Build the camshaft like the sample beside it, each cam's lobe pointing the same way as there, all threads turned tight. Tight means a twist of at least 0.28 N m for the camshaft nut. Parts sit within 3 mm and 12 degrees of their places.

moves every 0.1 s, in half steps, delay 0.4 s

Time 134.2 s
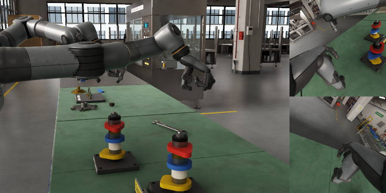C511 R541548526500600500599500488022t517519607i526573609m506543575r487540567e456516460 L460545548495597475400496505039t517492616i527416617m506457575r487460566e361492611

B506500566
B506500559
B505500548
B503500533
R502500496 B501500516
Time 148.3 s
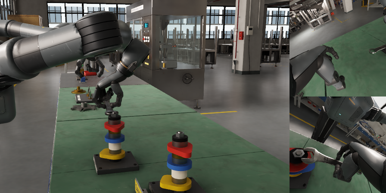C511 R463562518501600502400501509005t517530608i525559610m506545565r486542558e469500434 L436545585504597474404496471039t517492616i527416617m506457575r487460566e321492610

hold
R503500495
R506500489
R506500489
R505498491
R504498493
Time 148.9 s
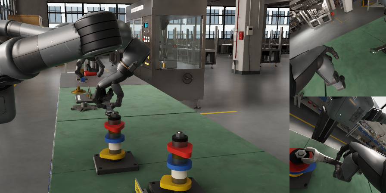C511 R463562517501600502400501509005t517530608i525559610m506544566r487542559e469500433 L436545585504597474404496471039t517492616i527416617m506457575r487460566e321492610

L501500498
hold
hold
R496500498500496500500
R492500498500492500500
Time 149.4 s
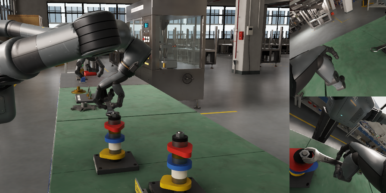C511 R464562515501600502400501509004t516531608i525560610m506544566r487542559e468500431 L436545585504597474404496471039t517492616i527416617m506457575r487460566e321492610

R495498497
R500498496
R501498498t502505498i499494497m500501499r500500499
hold
Rr500500498
Rm500500499
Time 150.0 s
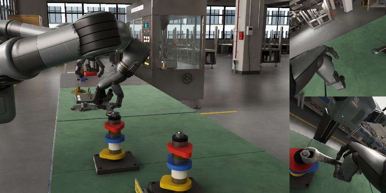C511 R463562515501600502400501505005t516530608i525559610m506544566r487542559e468500432 L436545584504597474404496471039t517492616i527416617m506457575r487460566e322492610

hold
hold
hold
R497500501
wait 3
R501498498t503505498m500500501r500500501
R504498497
R512498499499512506500
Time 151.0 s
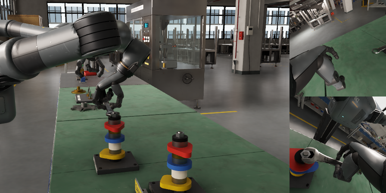C511 R463562515501600502400501505005t516530608i525559610m506545564r486542557e469500432 L436545584504597474404496471039t517492616i527416617m506457575r487460566e322492610

R521498502497524510500
R528500503498530508500
R531502501501532503500
R532500499500532500500i499493496 L503500499
R532500499500532500500t501503499m500500501r500499501
R535502498500532500500
R534500495500528500500t501502499m500499502r500499502
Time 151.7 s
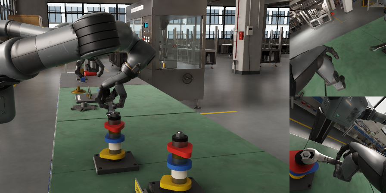C511 R466562515496600501402496519005t517532608i525561610m506545565r487542558e468501431 L436545584504597474404496471039t517492616i527416617m506457575r487460566e321492610

R524500497501518498500i499491495
hold
Rm500500501r500500501
hold
R508502497500500500500m500500501
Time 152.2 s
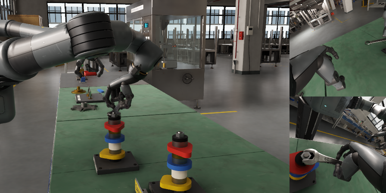C511 R473562515496600503412496547004t518533608i525562611m506544566r487541559e466500425 L436545584504597474404496471039t517492616i527416617m506457575r487460566e322492610

R501502498500492500500
R493502501500482500500r500500501e506496514 L502500501
R488500501500480500500
R489498499500482500500 L500500500
R492498498
hold
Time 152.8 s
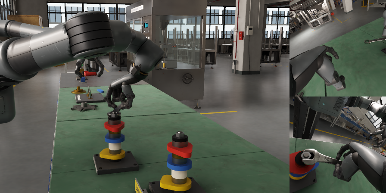C511 R473562515497600503410496544004t518532608i525562610m506544568r487541560e466500427 L436545584504597474404496471039t517492616i527416617m506457575r487460566e322492610

R498500499
hold
hold
hold
R498498499
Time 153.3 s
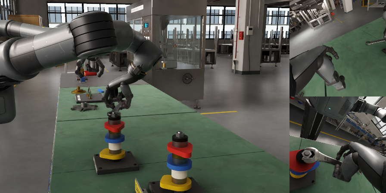C511 R471562515497600502406496535005t518530608i525560610m506544568r487541561e467500428 L436545585504597474404496471039t517492616i527416617m506457575r487460566e321492610

hold
R499498497
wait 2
R497500501
R497500505
R497498510
R497496514
R495496522
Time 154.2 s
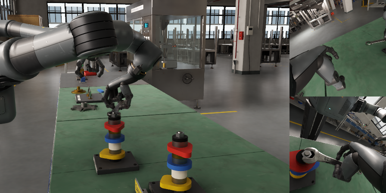C511 R471562515497600502406496535005t518530608i525560610m506544568r487541561e467500428 L436545585504597474404496471039t517492616i527416617m506457575r487460566e321492610

R495496527t499505499m500500501
R494492529
R498488530
R505488534
R515490540500502500500t502507497m500500499r500500499
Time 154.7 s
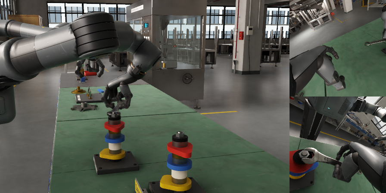C511 R470562518496600502406496535006t518529608i525559610m506544568r487541561e468501431 L436545584504597475404496471039t517492616i527416617m506457575r487460566e322492610

R522494543500516500500
R528498546501534498500t502509497i500495498m500500497r500501498e505494521
R536502553501546498500t502509496r500501498e502492517 L501500498
R545506560499556497500m500500497r500501497
R552510568498562499500t501507497m500501498
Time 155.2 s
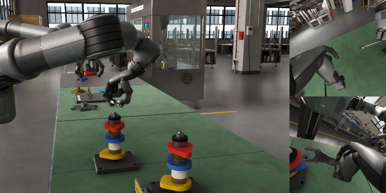C511 R472560528496600502407496537005t516529609i525557608m506544569r487541561e471501439 L436545585504597475404496471039t517492616i527416617m506457575r487460566e321492610

R557514575500564500500i499496498m500501498
R559520576501564498500t501506497i500497498e506496539
R560524579501564498500i500497499e506494548 L497500501
R561526577499564497500t502505497i500498499m500500501r500500501e503492554 L497498501
R560532575499564497500m500500502e501490559
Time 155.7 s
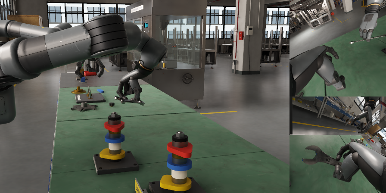C511 R483562544498600502435497576005t516530609i525557608m506544565r486543557e473501446 L436545584504597475404496471039t517492616i527416617m506457575r487460566e322492610

R559536572502564496500r500499502e497486566
R557538568501564498500m500499502
R554540565499566497500t501506497i500496498
R550540560499564497500m500499500
R545540555499564497500m500501499r500501499
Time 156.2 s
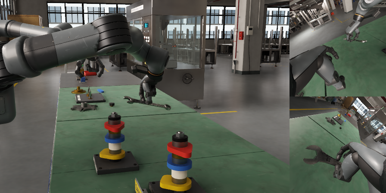C511 R498568563499600501483499598005t517530609i525558608m506545565r487542558e474500458 L436545584504597475404496471039t517492616i527416617m506457575r487460566e321492610

R541542551499564497500m500501498
R537542546501564498500r500501498e478532576
R533542540501564498500e484554560
R527542530499562497500m500500499
R521538525499558497500
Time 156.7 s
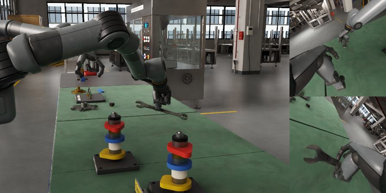C511 R513581581500600500546500589005t517530609i525558608m506544566r487542559e468498486 L436545585504597475404496471039t517492616i527416617m506457575r487460566e321492610

R513532518499552497500
R507528513499542497500
R507526508499530497500
R504526505500518500500
R501526503500508500500
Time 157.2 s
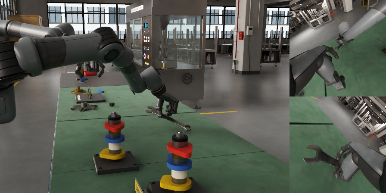C511 R520592590500600499586500550005t517530609i525558608m506545564r486543557e462512502 L436545584504597475404496471039t517492616i527416617m506457575r487460566e322492610

R500524500t502507496i500496499r500500499
R498522499m500500499
R501516498
R501512498
R500512500
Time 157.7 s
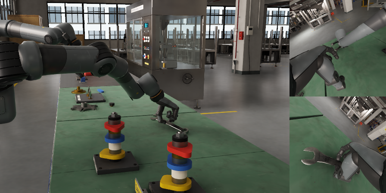C511 R521598592501600499595500532005t516530609i525558608m506545564r486543557e458520507 L436545585504597474404496471039t517492616i527416617m506457575r487460566e321492610

R500510500t502507498i499493497
Rt502508498i499491496
Rt502509497i499491495
hold
Rt502507498i499493497
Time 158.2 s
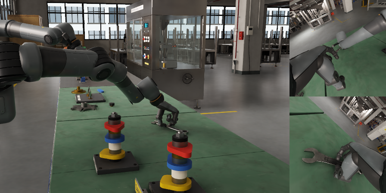C511 R521602593501600499595499532005t516530607i525560610m506545563r486543556e456524508 L436545584504597474404496471039t517492616i527416617m506457575r487460566e321492610

Rt501502499i500498499
R499504497t500499500i500501500
R499502497t500498500
R500500500t500497500i500502500
R500494500t500497500i500503500
R498486499t500494501i501507500m500500502r500499502
R498472499t501490501i501512500m500500506r500499505e504470500
R498458499t501489503i501515500m500498507r500498507
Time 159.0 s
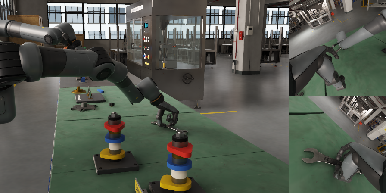C511 R521602592501600499595499532007t516530607i525561610m506545563r486543556e457524508 L436545585504597474404496471039t517492616i527416617m506457575r487460566e321492610

R495442497t501490502i501512501m500499508r500498506
R490430497r500499505
R485416499m500501504r500500504
R480406499e502430483
R478408502m500500502e495434484
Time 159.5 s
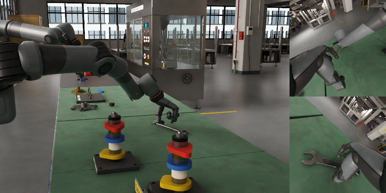C511 R521596592501600499595499533023t517519608i526573610m506544568r487541561e458518507 L436545584504597474404496471039t517492616i527416617m506457575r487460566e321492610

R480418503e492448489
R483432502
R488448501
R493472501
hold
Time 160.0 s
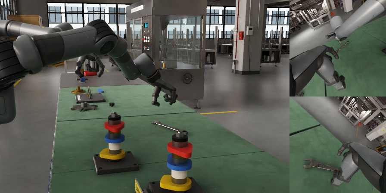C511 R517574592502600499595499532032t517513610i527579611m506544574r487540566e459501502 L436545584504597474404496471039t517492616i527416617m506457575r487460566e321492610

hold
R500500500
hold
hold
R501500498
